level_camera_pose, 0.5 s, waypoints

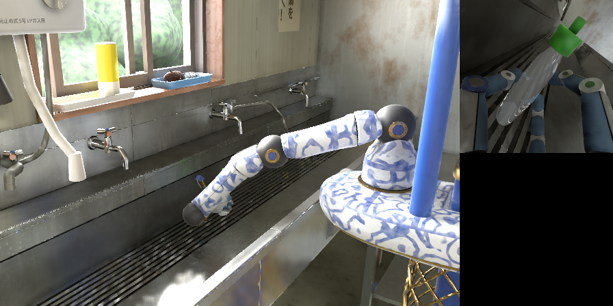R -15 626 1440, 38 10 92, 93 -7 -37, 38, tips 0 -30 146, 19 14 144, -22 16 145. Camera 716, 0 31 95, 100 0 0
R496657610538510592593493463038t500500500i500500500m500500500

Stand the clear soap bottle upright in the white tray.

R496645610538510592593493463023t500514495i495489497m507488496
